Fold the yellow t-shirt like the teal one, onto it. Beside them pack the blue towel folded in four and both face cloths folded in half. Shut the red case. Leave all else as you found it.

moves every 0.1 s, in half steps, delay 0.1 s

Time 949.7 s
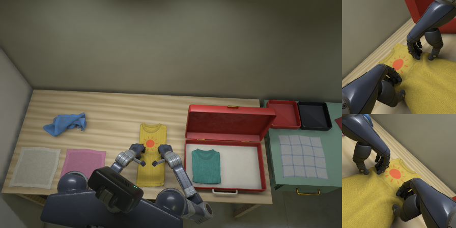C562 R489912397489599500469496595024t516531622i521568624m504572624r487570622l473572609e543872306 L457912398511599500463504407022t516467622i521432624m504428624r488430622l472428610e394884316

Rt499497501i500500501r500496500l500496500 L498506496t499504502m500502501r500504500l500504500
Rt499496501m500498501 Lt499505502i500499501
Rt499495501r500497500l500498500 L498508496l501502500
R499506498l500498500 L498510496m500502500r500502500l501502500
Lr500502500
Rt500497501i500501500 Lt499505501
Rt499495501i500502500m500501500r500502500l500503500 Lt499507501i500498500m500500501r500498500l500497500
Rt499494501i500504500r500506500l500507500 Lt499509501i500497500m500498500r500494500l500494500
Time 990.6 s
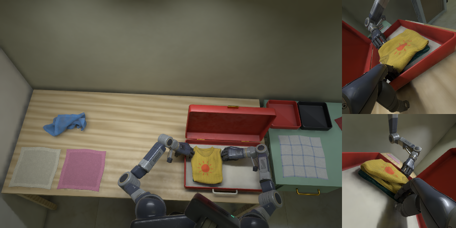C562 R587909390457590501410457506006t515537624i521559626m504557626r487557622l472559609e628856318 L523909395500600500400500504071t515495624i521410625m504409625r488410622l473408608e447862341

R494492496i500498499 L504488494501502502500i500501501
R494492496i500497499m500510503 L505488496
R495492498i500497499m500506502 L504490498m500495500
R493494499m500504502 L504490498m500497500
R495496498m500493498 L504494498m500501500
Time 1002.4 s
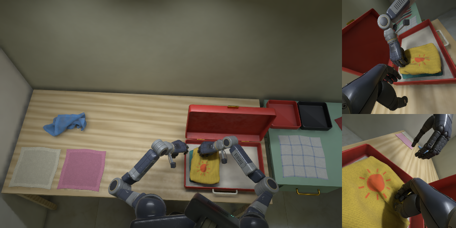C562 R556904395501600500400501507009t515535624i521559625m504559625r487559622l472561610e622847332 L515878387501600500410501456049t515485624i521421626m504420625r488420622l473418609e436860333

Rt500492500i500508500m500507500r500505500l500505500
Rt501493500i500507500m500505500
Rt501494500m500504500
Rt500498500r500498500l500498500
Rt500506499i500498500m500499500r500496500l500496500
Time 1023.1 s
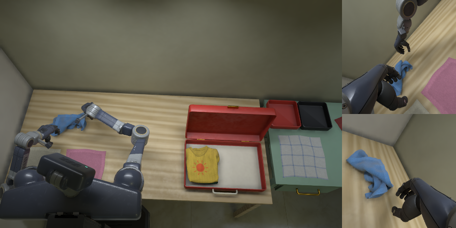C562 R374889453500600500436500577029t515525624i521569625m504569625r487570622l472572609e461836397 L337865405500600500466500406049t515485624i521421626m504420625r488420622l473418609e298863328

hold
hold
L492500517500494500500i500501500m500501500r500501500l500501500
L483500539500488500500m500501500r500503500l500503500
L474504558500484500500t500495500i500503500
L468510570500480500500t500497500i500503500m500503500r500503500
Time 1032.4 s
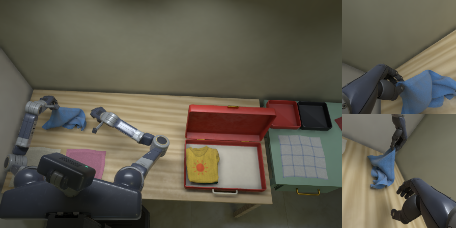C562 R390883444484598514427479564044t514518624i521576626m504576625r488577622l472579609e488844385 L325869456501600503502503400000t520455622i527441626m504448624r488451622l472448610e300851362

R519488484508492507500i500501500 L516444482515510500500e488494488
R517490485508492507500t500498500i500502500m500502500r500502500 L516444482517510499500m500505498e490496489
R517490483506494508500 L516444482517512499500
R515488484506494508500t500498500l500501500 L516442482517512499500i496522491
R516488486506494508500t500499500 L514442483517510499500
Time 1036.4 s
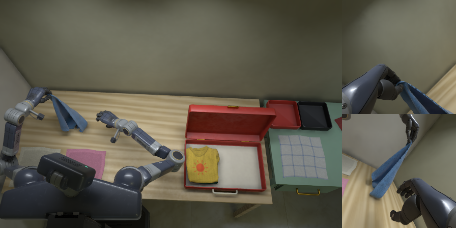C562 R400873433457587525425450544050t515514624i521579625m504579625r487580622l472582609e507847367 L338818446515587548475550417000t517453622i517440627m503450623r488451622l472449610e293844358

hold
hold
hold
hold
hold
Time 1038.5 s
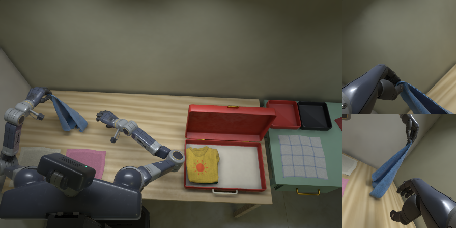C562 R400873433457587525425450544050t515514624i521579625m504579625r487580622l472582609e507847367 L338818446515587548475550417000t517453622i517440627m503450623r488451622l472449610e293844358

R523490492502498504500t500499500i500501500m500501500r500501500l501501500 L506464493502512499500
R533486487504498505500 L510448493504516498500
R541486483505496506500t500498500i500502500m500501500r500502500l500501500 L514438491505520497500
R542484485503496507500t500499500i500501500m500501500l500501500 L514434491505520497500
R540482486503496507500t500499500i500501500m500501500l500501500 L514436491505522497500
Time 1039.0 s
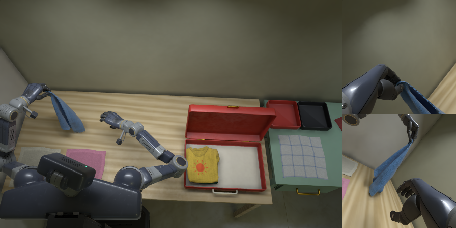C562 R408870431453584527426446540052t515513624i521580625m504580625r487581622l473583609e511849360 L340806444523585548464553423000t517453622i517440627m503450623r488451622l472449610e292839361

R537482485503496507500t500499500 L514440491505522497500e496462520
R535484486503496507500i500501500m500501500r500501500l500501500 L516444492505522497500
R533484487503496505500t500499500e504512470 L518450492505522497500
R532484487503496505500t500499500i500501500m500501500l500501500e503508472 L518454492505522497500
R531484490503498505500i500501500e501510473 L518456492504522498500
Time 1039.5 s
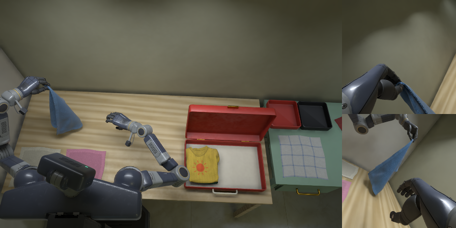C562 R418865428447580527429440536054t515512624i521581625m504581625r487582622l472584609e512854348 L345791443534582546451557434000t517453622i517440627m503450623r488451622l472449610e291829367

R526486490503498505500t500499500i500501500m500501500r500501500e498512477 L520456491501522497500
R525486488503498505500e499510478 L522458490501522497500
R525484488503498505500t500499500i500501500m500501500l500501500e500508480 L523460492502522499500
R524484491503498505500e499508483 L524460491502522499500
R522484490503496505500t500499500i500501500m500501500r500501500e498508486 L526462490501522497500
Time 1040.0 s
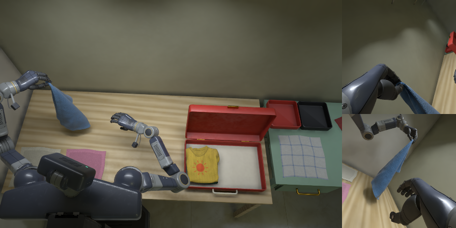C562 R425861425442576528431435533056t515511624i521583625m504583625r487583622l472586609e512857341 L351779441544581538439559447000t517453622i517440627m503450623r488451622l472449610e294821374

R522484490503496505500e498506486 L526466490501522497500
R522486490503498505500t500499500i500501500m500501500r500501500l500501500 L526468490503522497500
R522486490503498505500 L526472490504522498500i503523491
R520486491503498505500t500499500i500501500r500501500 L526478490502522499500
R520486491503498505500 L528482489501524497500
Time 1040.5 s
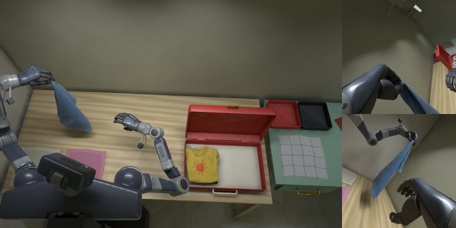C562 R430857423437572529434431530059t515510624i521584625m504584625r487584622l472587609e511859336 L359771438553579529430561462000t519453622i520440627m504450623r488451622l472449610e299814380

R519486489503498505500 L528486489501524497500
R519486489502498504500 L528490489500522500500t499477487m501504498
R519486489502498504500 L530492488500522500500
R519486489502498504500 L530492488500522500500
R517488490502498504500 L530492488500522500500
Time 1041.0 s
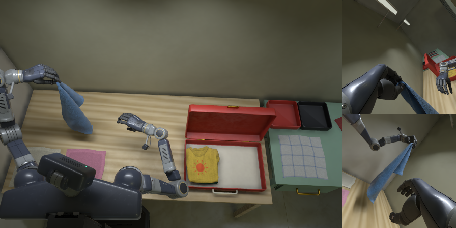C562 R436853421434569529437428527059t515510624i521584625m504584625r487585622l472587609e511860333 L367768436559579517424562478000t521453622i522440627m504450623r488451622l472449610e306810386

R517488490502498504500e504496494 L532494487500522500500
R517488490502498504500 L532496487500522500500
R516486488502498504500 L533494487500524500500
R515488489502498504500 L533494487500522500500
R513488490502498504500 L532498487500520500500
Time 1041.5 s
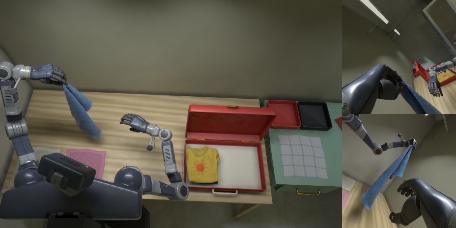C562 R440850418431566529439425525059t515510624i521584625m504584625r487585622l472587609e511860330 L376767433561579504421561495000t521453622i522440627m504450623r488451622l472449610e314807391

R511490490502498504500 L528498489500518500500m500504498
R509492491 L522498490500514500500
R506494493 L514498491500510500500e511492504
L506500495500506500500e503492501
R499498498
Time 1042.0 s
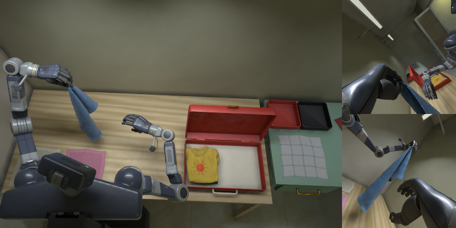C562 R443848417429564529440424524059t515510624i521584625m504584625r487585622l472587609e510861328 L382767430561579495421561505000t520453622i522440627m504451623r488451622l472449610e320804394

hold
hold
L498498496
hold
R498498496
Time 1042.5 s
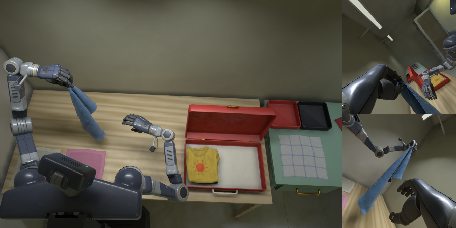C562 R443848417429564529440424524059t515510624i521584625m504584625r487585622l472587609e511861328 L382767430561579495421561506000t520453622i522440627m504451623r488451622l472449610e320804394

R497498497 L496498495
R497500497
hold
R499498498501500502500
R501498497
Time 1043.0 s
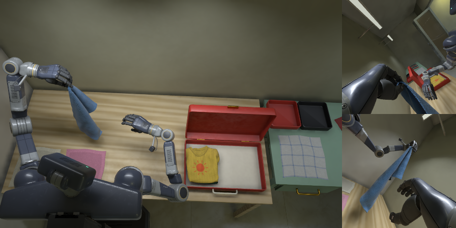C562 R442848417429565529440424524059t515510624i521584625m504584625r487585622l472587609e511861328 L382767430561579495421561506000t520453622i522440627m504451623r488451622l472449610e320804394

hold
hold
hold
hold
hold
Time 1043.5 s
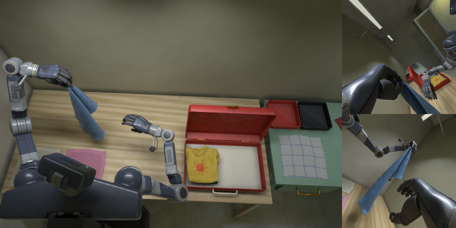C562 R443848417429564529441423523059t515510624i521584625m504584625r487585622l472587609e510861328 L382767430561579495421561506000t520453622i522440627m504451623r488451622l472449610e320804394

hold
hold
hold
hold
hold
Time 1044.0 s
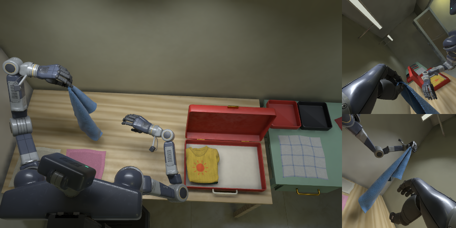C562 R443848417429564529441423524059t515510624i521584625m504584625r487585622l472587609e510861328 L382767430561579495421561506000t520453622i522440627m504451623r488451622l472449610e320804394

hold
hold
hold
hold
hold
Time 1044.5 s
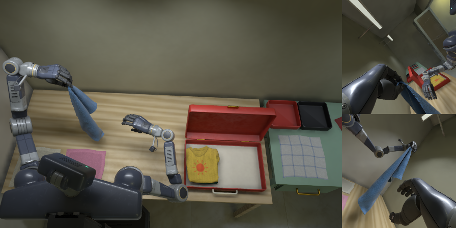C562 R443848417429564529441423524059t515510624i521584625m504584625r487585622l472587609e510861328 L382767430561579495421561506000t520453622i522440627m504451623r488451622l472449610e320804394

hold
hold
hold
hold
hold
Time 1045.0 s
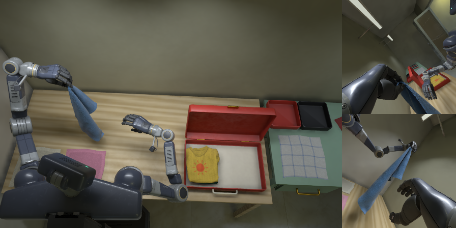C562 R443848417429564529441423524059t515510624i521584625m504584625r487585622l472587609e510861328 L382767430561579495421561506000t520453622i522440627m504451623r488451622l472449610e320804394

hold
hold
hold
hold
hold
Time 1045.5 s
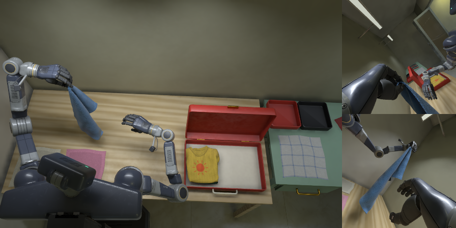C562 R443848417429564529441423524059t515510624i521584625m504584625r487585622l472587609e510861328 L382767430561579495421561506000t520453622i522440627m504451623r488451622l472449610e320804394

hold
hold
hold
hold
hold
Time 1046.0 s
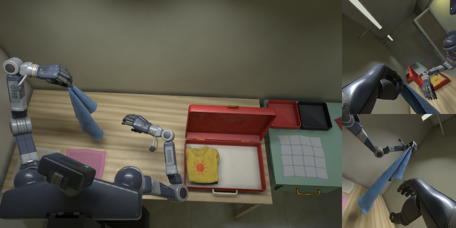C562 R443848417429564529441423524059t515510624i521584625m504584625r487585622l472587609e510861328 L382767430561579495421561506000t520453622i522440627m504451623r488451622l472449610e320804394

hold
hold
hold
hold
hold
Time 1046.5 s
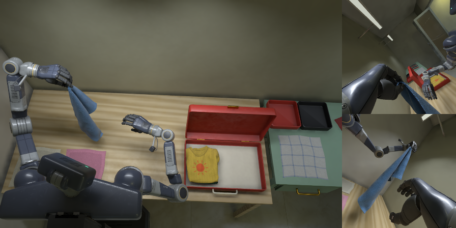C562 R443848417429564529441423524059t515510624i521584625m504584625r487585622l472587609e510861328 L382767430561579495421561506000t520453622i522440627m504451623r488451622l472449610e320804394

hold
hold
hold
hold
hold
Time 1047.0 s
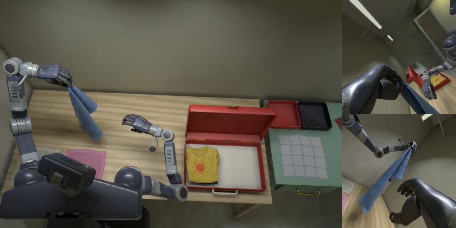C562 R443848417429564529441423524059t515510624i521584625m504584625r487585622l472587609e510861328 L382767430561579495421561506000t520453622i522440627m504451623r488451622l472449610e320804394

hold
hold
hold
hold
hold
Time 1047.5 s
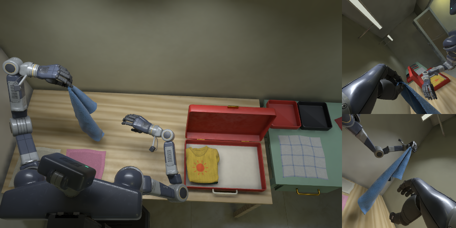C562 R443848417429564529441423524059t515510624i521584625m504584625r487585622l472587609e510861328 L382767430561579495421561506000t520453622i522440627m504451623r488451622l472449610e320804394

hold
hold
hold
hold
hold
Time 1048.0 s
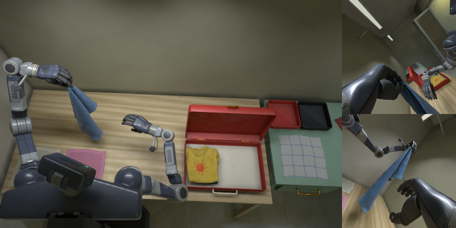C562 R443848417429564529441423524059t515510624i521584625m504584625r487585622l472587609e510861328 L382767430561579495421561506000t520453622i522440627m504451623r488451622l472449610e320804394

hold
hold
hold
hold
hold
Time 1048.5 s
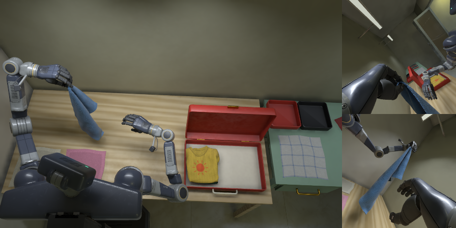C562 R443848417429564529441423524059t515510624i521584625m504584625r487585622l472587609e510861328 L382767430561579495421561506000t520453622i522440627m504451623r488451622l472449610e320804394

hold
hold
hold
hold
hold
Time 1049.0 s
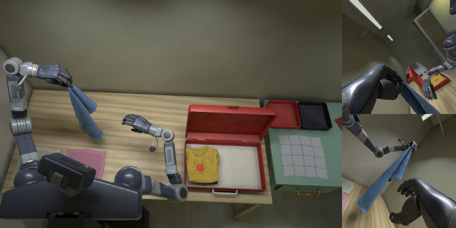C562 R443848417429564529441423524059t515510624i521584625m504584625r487585622l472587609e510861328 L382767430561579495421561506000t520453622i522440627m504451623r488451622l472449610e320804394

hold
hold
hold
hold
hold
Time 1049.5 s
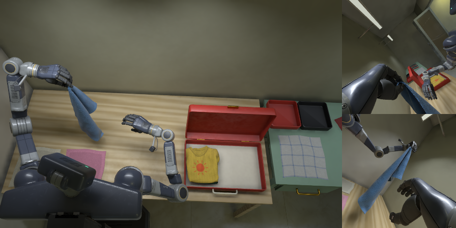C562 R443848417429564529441423524059t515510624i521584625m504584625r487585622l472587609e510861328 L382767430561579495421561506000t520453622i522440627m504451623r488451622l472449610e320804394

hold
hold
hold
hold
hold
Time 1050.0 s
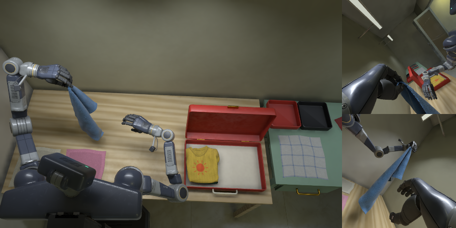C562 R443848417429564529441423524059t515510624i521584625m504584625r487585622l472587609e510861328 L382767430561579495421561506000t520453622i522440627m504451623r488451622l472449610e320804394

hold
hold
hold
hold
hold
R497494503493500503500t500499500m500501500
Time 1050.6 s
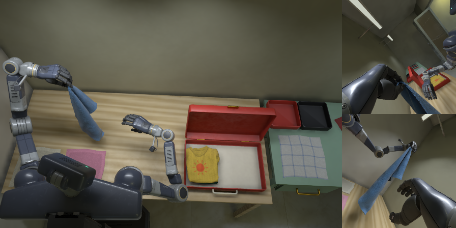C562 R443848417429564529441423524059t515510624i521584625m504584625r487585622l472587609e510861328 L382767430561579495421561506000t520453622i522440627m504451623r488451622l472449610e320804394

R495490509485502507500i500501500m500502500r500501500l500501500
R493486514479502507500t500499500e516480521
R492484517474504510500t500498500i500502500m500502500r500502500l500501500e520476524
R491482519473504513500e516478526
R493482519473504513500t500498500i500502500r500502500l501501500
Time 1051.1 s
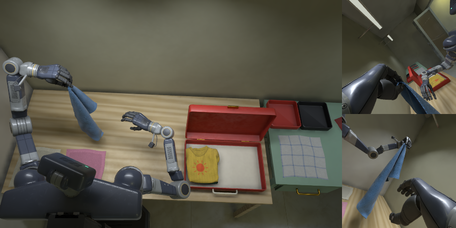C562 R441845420425563520446424536062t515508624i521585625m504586625r487586622l472588609e513858332 L382767430561579495421561506000t520453622i522440627m504451623r488451622l472449610e320804394

R493480519473504513500
R493482519473504513500t500498500i500502500m500502500r500502500l500501500
R491482518473504513500i500501500l500501500
R491482519472504511500i500501500l500502499
R493482519472504511500e514474525
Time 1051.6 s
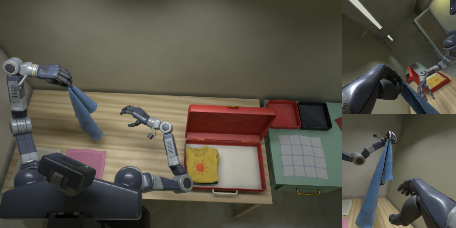C562 R439840425418557507456431557067t515506624i521588626m504588625r487588622l472590609e516853339 L382767430561579495421561506000t520453622i522440627m504451623r488451622l472449610e320804394

R492482517473504513500t500498500i500502500m500501500r500501500e511476524
R492482517473504513500e508478523
R491482518473504513500m500502500r500502500l499504499
R491482519473504513500
R493484519471504513500t500498500i500501500m500502500r500502500l499504498
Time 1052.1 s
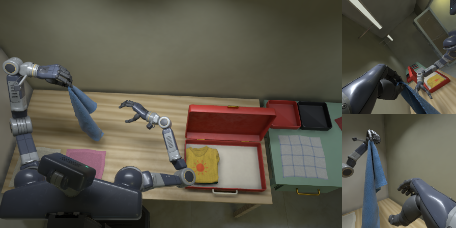C562 R437835430413548495465445576070t515504624i521590626m504589625r487590622l473589609e519846345 L382767430561579495421561506000t520453622i522440627m504451623r488451622l472449610e320804394

R493484519472504511500
R491482518472504511500i500502500m500502500l500503499
R492482517473504513500r500501500
R492484517473504513500t500498500i500502500r500502500
R492482517473504513500e496492520
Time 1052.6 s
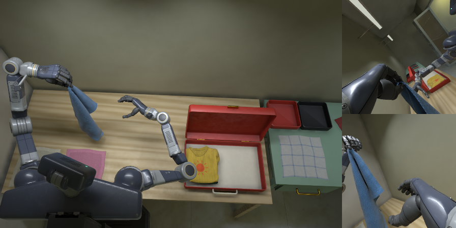C562 R435831436407535487474464589074t515502624i521591626m503592625r487592622l473593608e520841350 L382767430561579495421561506000t520453622i522440627m504451623r488451622l472449610e320804394

R492482517473504513500m501501500l500501499e492498521
R490484516473504513500i500501500e496492520
R490484516472504511500t501499500m500502500r500501500l500502499e499484521
R492484515474504510500i500501500e496490520
R495486513478504510500t500499500r500501500e494498516
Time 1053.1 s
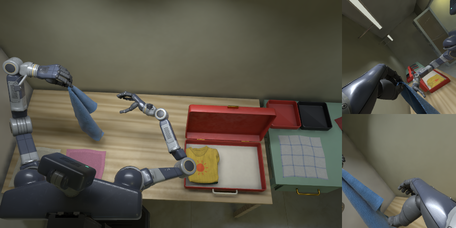C562 R432826441404520483480486597078t515500624i521593626m504593625r487594622l473592608e519838355 L382767430561579495421561506000t520453622i522440627m504451623r488451622l472449610e320804394

R495490509484502508500t500499500e495498513
R495492504487502506500
R496494502
hold
hold
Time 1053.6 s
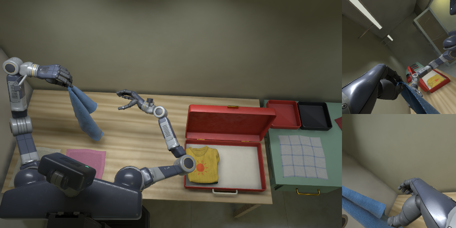C562 R431823444402511483483500598079t515499624i521593626m504594625r487594622l473593608e519837358 L382767430561579495421561506000t520453622i522440627m504451623r488451622l472449610e320804394

hold
R485500500500494500500
R467500504500488500500
R449500508500480500500
R439500511498476501500
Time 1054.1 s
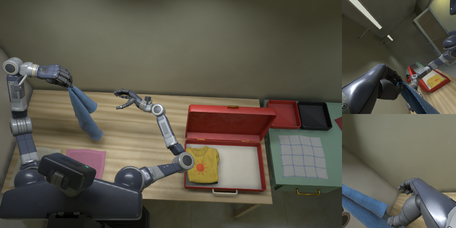C562 R427823445403511477476499597079t515499624i521593626m504594625r487594622l473593608e517837361 L382767430561579495421561506000t520453622i522440627m504451623r488451622l472449610e320804394

R438500509498474501500e448508564
R443502505500474500500
R448502502500478500500
R452500500500482500500t500502500m500499500l499502499 L500500496
R454500497500488500500t500501500
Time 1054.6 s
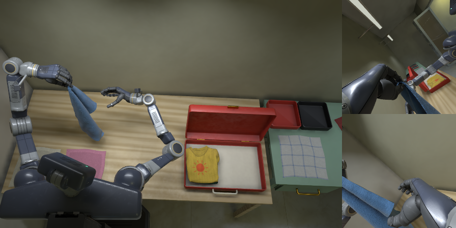C562 R411824446411510455455500589079t515499624i521593626m504594625r487594622l473593608e505838377 L382767430561579495421561506000t520453622i522440627m504451623r488451622l472449610e320804394

R459502493t500501500r500499500
R461502487
R462502480l499503499
R466504478i500499500m500499500
R469504477i500501500r500499500l500502499
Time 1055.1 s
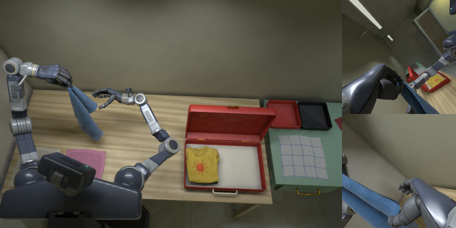C562 R400825443413511452451500587078t515501624i521593626m504593625r487594622l472593608e499838381 L382767430561579495421561506000t520453622i522440627m504451623r488451622l472449610e320804394

R473502475t500505500i499498500m500498500
R479502474t500501500i500499500m500499500
R485502478
R491502485
R495500489l499503499
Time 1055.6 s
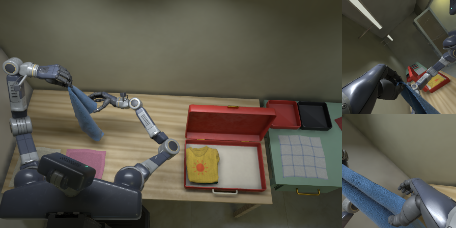C562 R394826438413510452451500587075t515502624i521592626m504592625r487593622l473591608e499840380 L382767430561579495421561506000t520453622i522440627m504451623r488451622l472449610e320804394

hold
R501498497
hold
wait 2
Rt500504500i500496500m500496500r500496500l500497501
hold
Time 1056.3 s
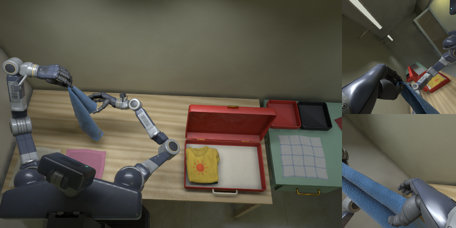C562 R394826437413510452452500587075t515502624i521592626m504592625r487593622l472593608e499841380 L382767430561579495421561506000t520453622i522440627m504451623r488451622l472449610e320804394

Ri500499500m500499500
Rt500511500i499496500m500497500
Rt500504500i500496500m500496500r500496500l500498500
hold
Rt500504500i500498500l499500499
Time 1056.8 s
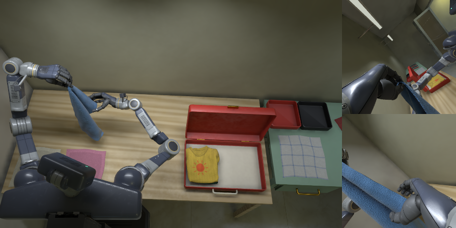C562 R394826437413510452452500587060t515511624i521586626m504586625r487587622l473585610e499841380 L382767430561579495421561506000t520453622i522440627m504451623r488451622l472449610e320804394

Rt500499500
Rt500502500i500496500m500496500r500496500l499503498
Rt500505500m500498500l499500498
Rt500502500i500498500m500497500l499504498
Rt500506500i500497500m500498500l499500498
Rt501514498i500492499m500495499r500496500l500496499
